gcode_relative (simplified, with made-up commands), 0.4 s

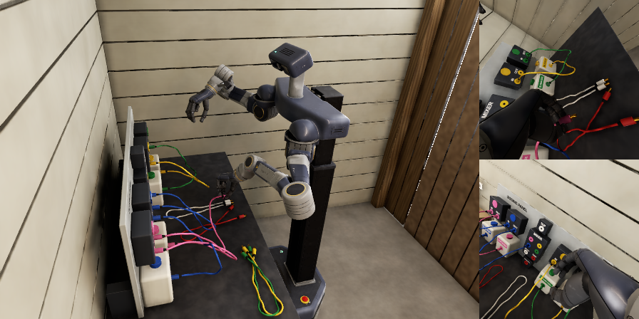R 425 -140 406, 17 22 -96, 95 23 22, 24, tips 15 27 124, 24 66 126, 6 66 125, -10 40 66, -21 39 60. L 356 102 150, 30 9 -95, -47 88 -6, 9, tips 15 -35 124, 24 -60 125, 6 -58 125, -10 -42 56, -22 -42 51. Base. Camera 600 1242 1014, -22 -83 -51, -97 25 2

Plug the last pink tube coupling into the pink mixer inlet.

T1 G91 G1 X0.1 Y-0.3 Z-0.1 A0.0 B0.0 C0.0 S24.0
T2 G91 G1 X35.0 Y-7.2 Z42.8 A2.0 B4.0 C14.4 S0.0
